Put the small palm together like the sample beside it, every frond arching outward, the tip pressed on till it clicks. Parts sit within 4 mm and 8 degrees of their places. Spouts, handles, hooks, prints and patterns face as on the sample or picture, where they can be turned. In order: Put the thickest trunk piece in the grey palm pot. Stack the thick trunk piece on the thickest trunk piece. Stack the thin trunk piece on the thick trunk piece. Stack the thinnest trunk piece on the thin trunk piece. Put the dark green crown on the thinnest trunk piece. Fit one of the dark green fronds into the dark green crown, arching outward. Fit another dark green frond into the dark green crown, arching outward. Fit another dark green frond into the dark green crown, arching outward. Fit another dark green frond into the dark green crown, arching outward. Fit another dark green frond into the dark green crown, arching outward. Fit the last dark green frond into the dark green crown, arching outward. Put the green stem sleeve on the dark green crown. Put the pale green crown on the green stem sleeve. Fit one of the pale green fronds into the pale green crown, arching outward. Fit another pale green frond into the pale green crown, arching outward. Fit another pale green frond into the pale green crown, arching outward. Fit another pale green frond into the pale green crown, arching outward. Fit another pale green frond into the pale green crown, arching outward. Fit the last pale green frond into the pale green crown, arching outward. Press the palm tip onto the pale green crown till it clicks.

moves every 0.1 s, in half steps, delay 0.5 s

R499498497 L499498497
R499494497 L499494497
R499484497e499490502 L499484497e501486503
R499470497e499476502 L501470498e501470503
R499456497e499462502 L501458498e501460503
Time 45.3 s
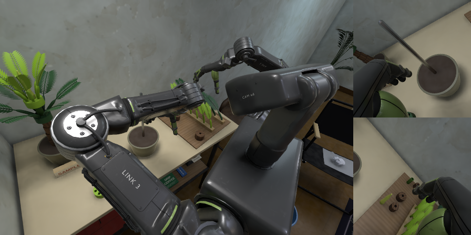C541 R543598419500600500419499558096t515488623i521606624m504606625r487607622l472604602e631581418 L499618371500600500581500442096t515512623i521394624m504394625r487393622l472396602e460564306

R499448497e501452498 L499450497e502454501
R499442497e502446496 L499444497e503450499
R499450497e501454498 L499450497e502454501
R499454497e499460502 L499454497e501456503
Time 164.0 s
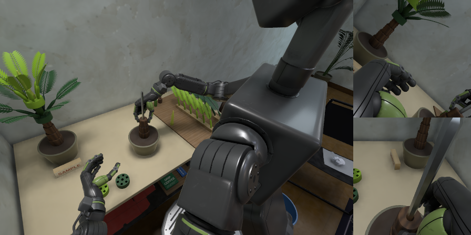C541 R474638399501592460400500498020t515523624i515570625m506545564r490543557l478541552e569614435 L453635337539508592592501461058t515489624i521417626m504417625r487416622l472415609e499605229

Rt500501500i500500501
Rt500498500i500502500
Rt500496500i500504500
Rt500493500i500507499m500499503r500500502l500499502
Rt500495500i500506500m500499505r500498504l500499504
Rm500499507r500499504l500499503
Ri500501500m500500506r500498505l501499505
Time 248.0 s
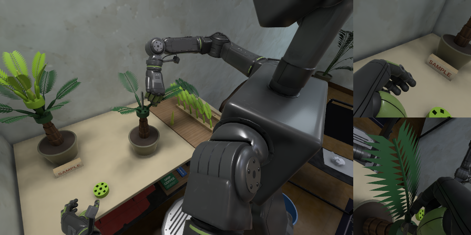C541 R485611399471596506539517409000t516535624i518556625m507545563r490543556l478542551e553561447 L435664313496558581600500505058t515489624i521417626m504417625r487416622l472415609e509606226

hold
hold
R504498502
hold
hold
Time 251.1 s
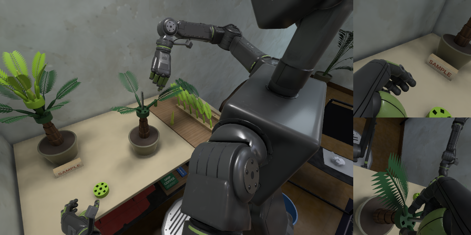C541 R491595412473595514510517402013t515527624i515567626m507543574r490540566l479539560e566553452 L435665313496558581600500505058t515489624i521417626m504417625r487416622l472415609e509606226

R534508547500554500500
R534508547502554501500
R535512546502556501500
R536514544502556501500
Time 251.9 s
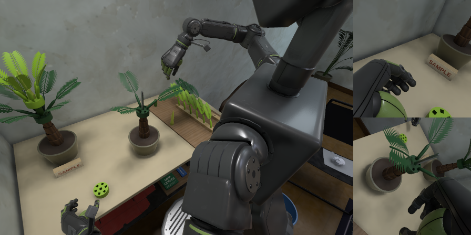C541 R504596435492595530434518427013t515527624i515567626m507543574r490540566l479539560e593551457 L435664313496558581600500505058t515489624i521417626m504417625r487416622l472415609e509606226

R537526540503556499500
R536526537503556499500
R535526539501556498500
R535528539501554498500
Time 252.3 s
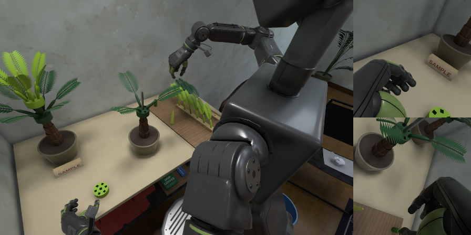C541 R512600445505595531410518460013t515527624i515567626m507543574r490540566l479539560e603552456 L435664313496558581600500505058t515489624i521417626m504417625r487416622l472415609e509606226

R535530539503554499500
R534530537503554499500
R534530537503554499500e504504500
R534534537501556498500e502502501
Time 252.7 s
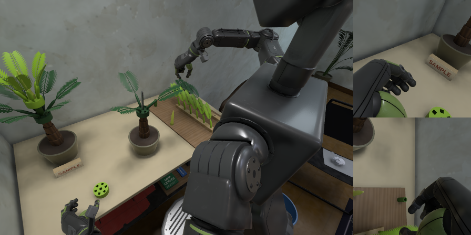C541 R520606454518594528402519501013t515527624i515567626m507543574r490540566l479539560e609554456 L435664313496558581600500505058t515489624i521417626m504417625r487416622l472415609e509606226

R533534538501556498500e493504501
R532536538501554498500
R531536535503554499500
R532538536503554499500
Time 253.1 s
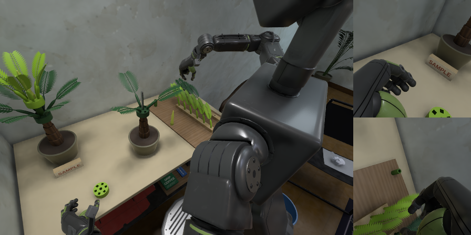C541 R528612462528594519410519540013t515527624i515567626m507543574r490540566l479539560e612557455 L435664313496558581600500505058t515489624i521417626m504417625r487416622l472415609e509606226

R531538535501554498500
R531538535501556498500
R529540534501554498500
R529542534501554498500
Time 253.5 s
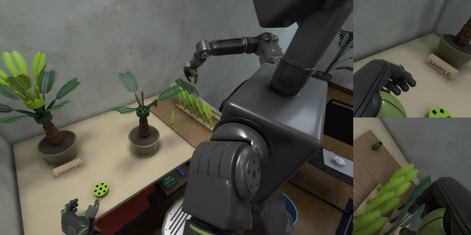C541 R536621470534594506435519573013t515527624i515567626m507543574r490540566l479539560e611558455 L435664313496558581600500505058t515489624i521417626m504417625r487416622l472415609e509606226

R529542534501554498500e477508503
R528542532501554498500
R526542531501554498500
R528548532500554500500
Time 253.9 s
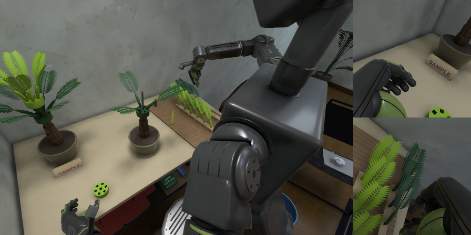C541 R542629478535593491471520594013t515527624i515567626m507543574r490540566l479539560e609561456 L435664313496558581600500505058t515489624i521417626m504417625r487416622l472415609e509606226

R527554533500554500500
R528560532501550498500
R525562528501542498500
R522558520502530501500
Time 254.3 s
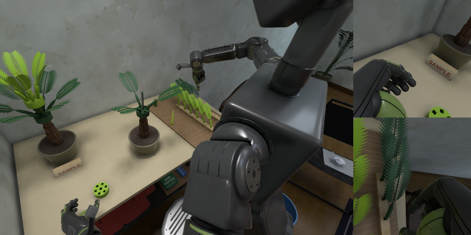C541 R548639484529593477512520597013t515527624i515567626m507543574r490540566l479539560e604564457 L435664313496558581600500505058t515489624i521417626m504417625r487416622l472415609e509606226

R516544509502518501500e483518499
R509528500500508500500
R503510499
hold
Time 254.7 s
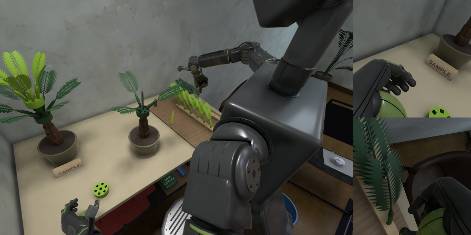C541 R554652491519593468548520585013t515527624i515567626m507543574r490540566l479539560e598569457 L435664313496558581600500505058t515489624i521417626m504417625r487416622l472415609e509606226

R501498498502500501500
hold
hold
hold
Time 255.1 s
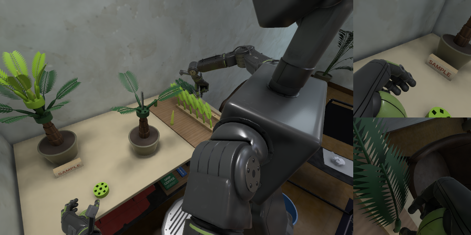C541 R556661493515593465559520579013t515527624i515567626m507543574r490540566l479539560e594574457 L435664313496558581600500505058t515489624i521417626m504417625r487416622l472415609e509606226

hold
hold
R499496497
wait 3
R502514494
R505528489
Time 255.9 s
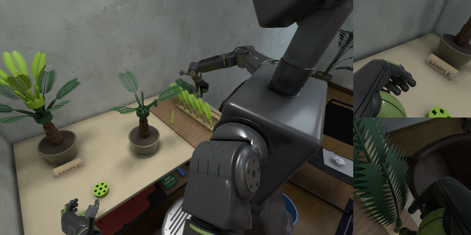C541 R556661493515593466558519579013t515527624i515567626m507543574r490540566l479539560e594574457 L435664313496558581600500505058t515489624i521417626m504417625r487416622l472415609e509606226

R506532487502500501500
R505526489
R506514492
hold
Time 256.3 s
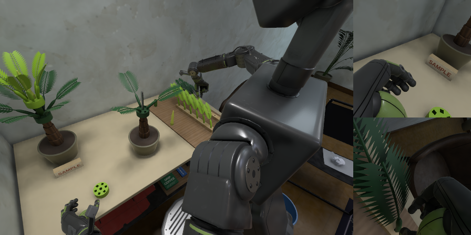C541 R556662493515593466558519579013t515527624i515567626m507543574r490540566l479539560e594574457 L435664313496558581600500505058t515489624i521417626m504417625r487416622l472415609e509606226

R501498498
hold
hold
hold
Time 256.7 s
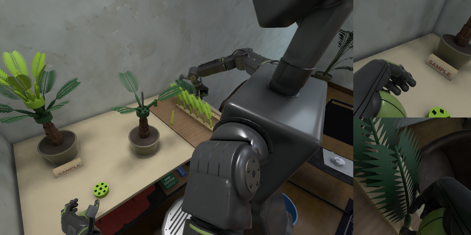C541 R557668491515593467558519579013t515527624i515567626m507543574r490540566l479539560e593577457 L435664313496558581600500505058t515489624i521417626m504417625r487416622l472415609e509606226

Rt500504501i500494500
hold
Rt500505500i500494500
Rt500506500i501493500
Rt500506500i501494500
Rt500505500i501493500
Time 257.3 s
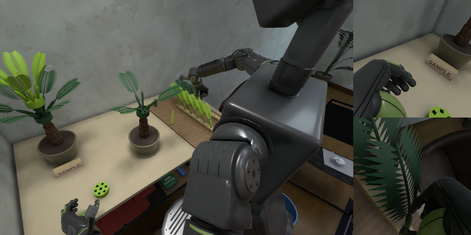C541 R557668490514593467558519579013t515527624i515567626m507543574r490540566l479539560e593577457 L435664313496558581600500505058t515489624i521417626m504417625r487416622l472415609e509606226

Rt500503499i500496499
Rt501507497i501492497m500500499r500500499l500500499
Rt501511496i502489495m500500497r500500497l500500497
Rt501513495i502488495l501500497
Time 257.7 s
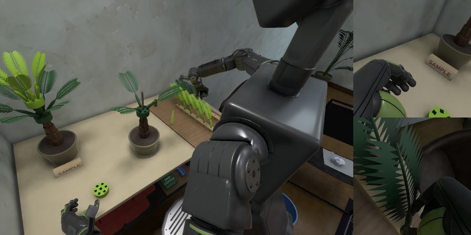C541 R557668490514593467558519579006t515531625i515561626m507543574r490540566l479539560e593577457 L435664313496558581600500505058t515489624i521417626m504417625r487416622l472415609e509606226

Rt501513496i502488496m500500497r500500497
Rm500500497r500500497l501501497
Rm500500497
hold
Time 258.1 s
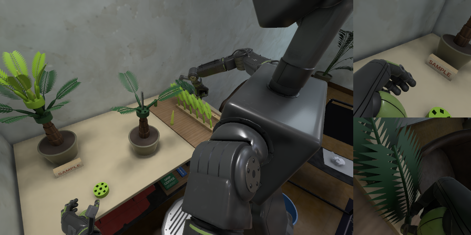C541 R557668490514593467558519579001t515534625i516557626m507543574r490540566l479539560e593577457 L435664313496558581600500505058t515489624i521417626m504417625r487416622l472415609e509606226

Rm500500497r500501497l500500498
R502490501
R502478501
R501468498m500500497r500501498l500501498
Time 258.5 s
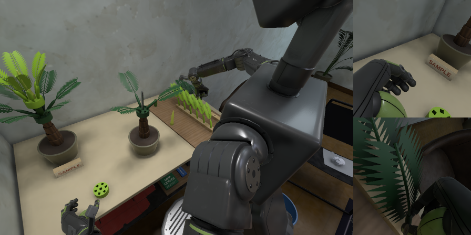C541 R557668490514593467558519579000t515535624i516557626m507543570r490540562l479539556e593577457 L435664313496558581600500505058t515489624i521417626m504417625r487416622l472415609e509606226

R500464496
R499458487500496500500
R498446475500492500500i502487495m500501498r499501498l500501499
R495432461499484502500e530464502
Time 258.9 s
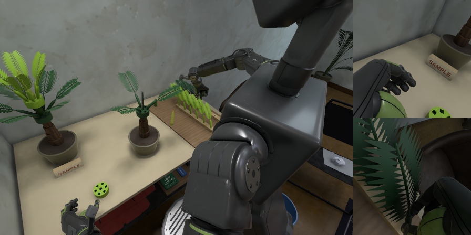C541 R557667491514593467558519579000t515535624i516557626m507544567r490541559l479540553e594577457 L435664313496558581600500505058t515489624i521417626m504417625r487416622l472415609e509606226

R490418448499474502500
R485410439500462500500
R482412436500452500500
R478414434498448499500
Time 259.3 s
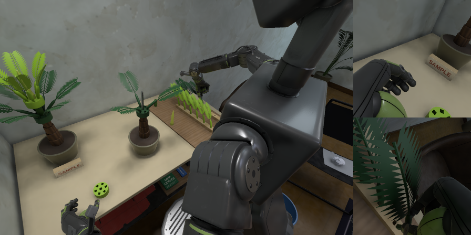C541 R556659489515593467557519580000t515535624i516557626m507544564r490542557l479541552e597574457 L435664313496558581600500505058t515489624i521417626m504417625r487416622l472415609e509606226

R478418436498448499500
R475422437498448499500
R473424436498448499500e507472499
R471426435499448502500e501470498
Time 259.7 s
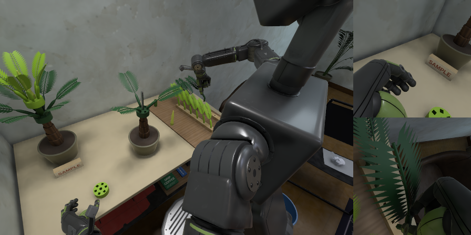C541 R554641477521594472536519591001t515535624i516556626m507545563r490542556l478542551e605566457 L435664313496558581600500505058t515489624i521417626m504417625r487416622l472415609e509606226

R470428434499448502500
R469428432498448499500
R466428433498448499500
R463432434497448501500
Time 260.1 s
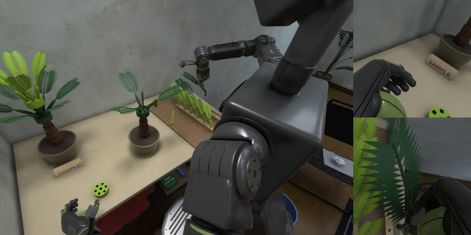C541 R549625465530594481503519598001t515535624i516556626m507545563r490542556l478542551e610561456 L435664313496558581600500505058t515489624i521417626m504417625r487416622l472415609e509606226

R460434432497448501500
R458436432498448499500
R457438433498448499500e459456495
R455440433497448501500
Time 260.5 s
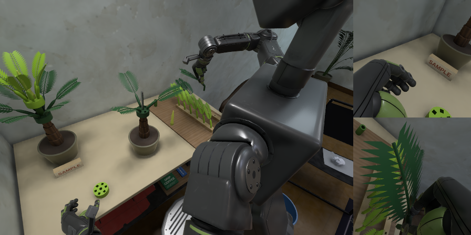C541 R543609451534594494464519591001t515535624i516556626m507545563r490542556l478542551e608555456 L435664313496558581600500505058t515489624i521417626m504417625r487416622l472415609e508606226

R451442431499448502500
R449448432497448501500
R447448431497448501500t502512497i502488496r500501500
R443454431497448501500
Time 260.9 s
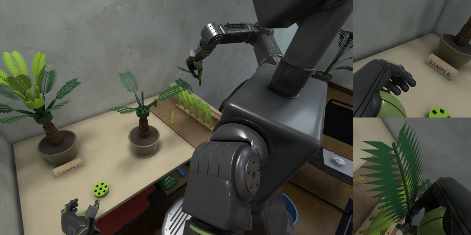C541 R532593435534594509428520566001t515535624i516556626m507545563r490542556l478542551e600548456 L435664313496558581600500505058t515489624i521417626m504417625r487416622l472415609e508606226

R440460433497448501500e441474481
R437468434497446501500e440480478
R435474435499448502500e435488478
R432486436499448502500e432498477
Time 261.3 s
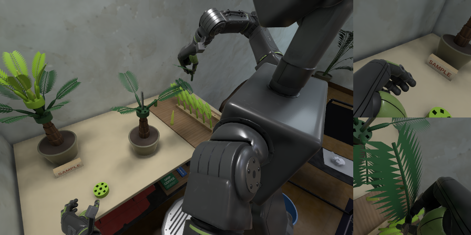C541 R521581420527594521407520532001t515535624i516556626m507545563r490542556l478542551e589539454 L435664313496558581600500505058t515489624i521417626m504417625r487416622l472415609e509606226

R429500438497448501500
R431520444497448501500
R435542450497448501500
R443566460497448501500
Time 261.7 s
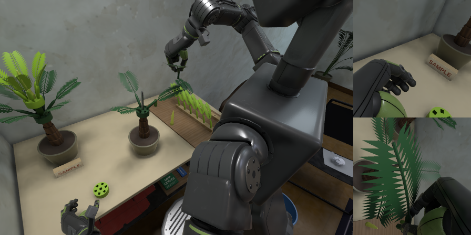C541 R506573405517594530402520493001t515535625i516557626m507545563r490543556l478542551e575533449 L435665313496558581600500505058t515489624i521417626m504417625r487416622l472415609e509606226

R456586470499452502500
R472592484499462502500e477560503
R486586492499474502500e486550503
R497568497499484502500e494540504
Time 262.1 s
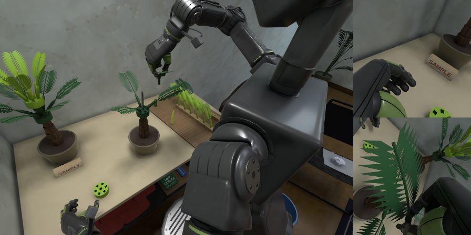C541 R490575392504594533413520455001t515535625i516557626m507545563r490543556l478542551e560535444 L435665313496558581600500505058t515489624i521417626m504417625r487416622l472415609e509606226

R503548499500492500500
R503526499500496500500
R503508499
hold
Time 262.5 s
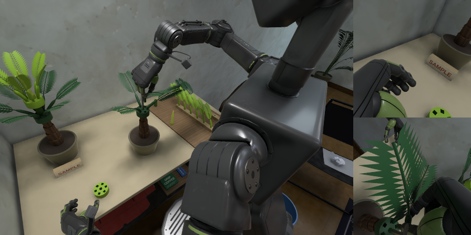C541 R480593386494594532432519430001t515535625i516557626m507545563r490543556l478542551e550548443 L435665313496558581600500505058t515489624i521417626m504417625r487416622l472415609e509606226

hold
hold
hold
R504498502
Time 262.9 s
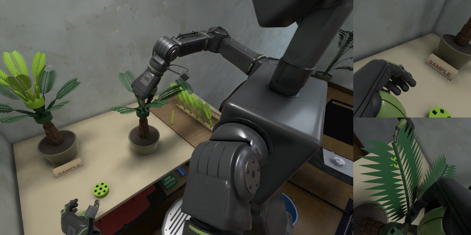C541 R479602385491594532436519426001t515535625i516557626m507545563r490543556l478542551e550554443 L435665313496558581600500505058t515489624i521417626m504417625r487416622l472415609e509606226

R506498502
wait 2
R502498501
hold
R504498506t502514495i503485494
R505500513498500499500t502515495
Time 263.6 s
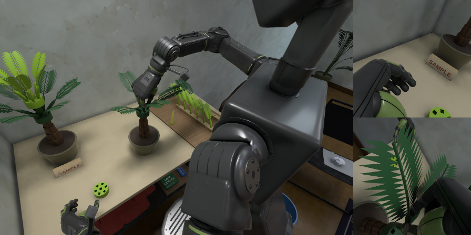C541 R480603385491594532436519426001t515535625i516557626m507545563r490543556l478542551e550554444 L435665313496558581600500505058t515489624i521417626m504417625r487416622l472415609e509606226

R506502516
R505506513498500499500
R504508506
hold
hold
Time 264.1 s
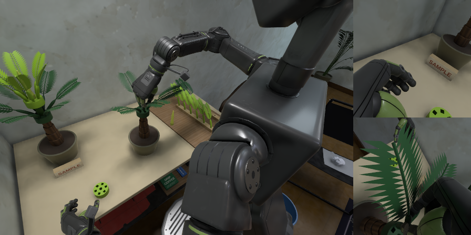C541 R480603386491594532436519426001t515535625i517556626m507545563r490543556l478542551e550555444 L435665313496558581600500505058t515489624i521417626m504417625r487416622l472415609e509606226

hold
hold
R506500502500506504500
R506502502501510507500
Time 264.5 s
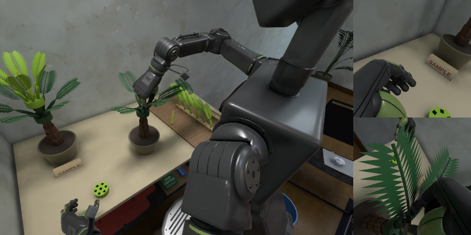C541 R480604388492595531436519426001t515535624i517556626m507545563r490543556l478542551e552556445 L435665313496558581600500505058t515489624i521417626m504417625r487416622l472415609e509606226

R504504502
R502508501499502502500
R501508503
R500506504498500499500
R500506504498500499500
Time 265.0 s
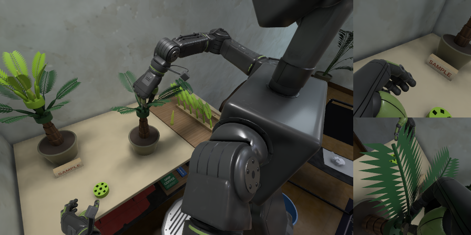C541 R480604388492595531434518427001t515535624i517556626m507545563r490543556l478542551e552556446 L435665313496558581600500505058t515489624i521417626m504417625r487416622l472415609e509606226

R500506504
Rt503515495
R501504503
hold
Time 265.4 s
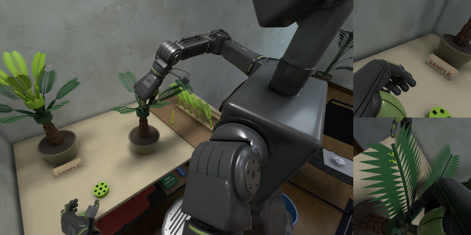C541 R480606389491595531432517429001t515535624i517556626m507545563r490543556l478542551e553557446 L435665313496558581600500505058t515489624i521417626m504417625r487416622l472415609e509606226

hold
R503508503t503518494i502483493
R500512504501498498500t503523491i503478490
R500516504t503524490i503477489
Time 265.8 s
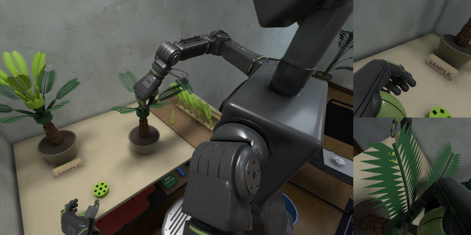C541 R480607389491595530432516428001t515535624i517556626m507545563r490543556l478542551e553558446 L435664313496558581600500505058t515489624i521417626m504417625r487416622l472415609e509606226

R500518504
R502520505
R500518504
R500514504i503476489
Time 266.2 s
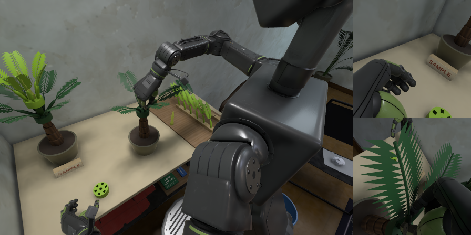C541 R480608389491595530432516428001t516535625i517556626m507545563r490543556l478542551e553558446 L435664313496558581600500505058t515489624i521417626m504417625r487416622l472415609e509606226

R499510506
hold
R499508506500500500500
R501504507500498500500
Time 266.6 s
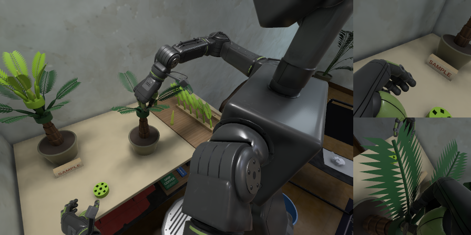C541 R480610389491595531433517428000t516535624i518556626m507545563r490543556l478542551e553560446 L435664313496558581600500505058t515489624i521417626m504417625r487416622l472415609e509606226

R504500506
R503500503
hold
hold
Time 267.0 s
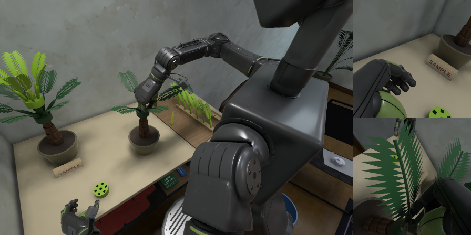C541 R480611389491595530433517428000t516535624i516556625m507545563r490543556l478542551e552561446 L435664313496558582600500505058t515489624i521417626m504417625r487416622l472415609e509606226

R502498501
hold
hold
hold
